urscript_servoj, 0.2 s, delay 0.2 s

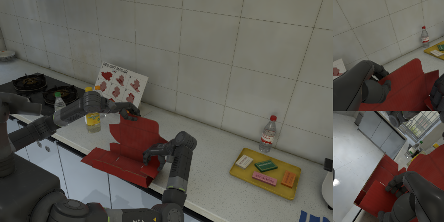R joints 62 32 -29 75 94 -99 -63, 532 -190 896, -1 18 -98, -8 98 18, 48, tips 15 16 124, 21 77 125, 4 81 125, -13 77 122, -28 79 109. L joints 82 15 -52 97 39 -79 60, 588 -51 1052, 23 -39 -89, -94 14 -31, 0, tips 19 -60 114, 21 -72 125, 5 -67 124, -13 -65 122, -27 -83 110. Torso joints 218. Base. Camera -220 -642 1702, 76 40 -51, 49 -87 4
servoj([1.0864, 0.5667, -0.5030, 1.3164, 1.6462, -1.7265, -1.1034]) # right
rq_move(126) # right
set_thumb([0.015, 0.016, 0.124]) # right
set_index([0.021, 0.077, 0.125]) # right
set_middle([0.004, 0.081, 0.125]) # right
set_ring([-0.013, 0.077, 0.122]) # right
set_little([-0.028, 0.079, 0.109]) # right
servoj([1.4246, 0.2581, -0.9159, 1.6926, 0.6793, -1.3722, 1.0466]) # left
rq_move(255) # left
set_thumb([0.019, -0.060, 0.114]) # left
set_index([0.021, -0.072, 0.125]) # left
set_middle([0.005, -0.067, 0.124]) # left
set_ring([-0.013, -0.065, 0.122]) # left
set_little([-0.027, -0.083, 0.110]) # left
set_torso([0.218])
set_base([0.000, 0.000, 0.0000])

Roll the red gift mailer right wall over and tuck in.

servoj([1.0167, 0.5830, -0.3731, 1.2315, 1.8610, -1.7078, -1.1861]) # right
rq_move(139) # right
set_thumb([0.015, 0.017, 0.124]) # right
set_middle([0.004, 0.078, 0.125]) # right
set_ring([-0.013, 0.078, 0.122]) # right
set_little([-0.028, 0.080, 0.109]) # right
servoj([1.4181, 0.2582, -0.9201, 1.6841, 0.6856, -1.3733, 1.0421]) # left
set_thumb([0.018, -0.078, 0.100]) # left
set_index([0.020, -0.052, 0.119]) # left
set_middle([0.005, -0.055, 0.120]) # left
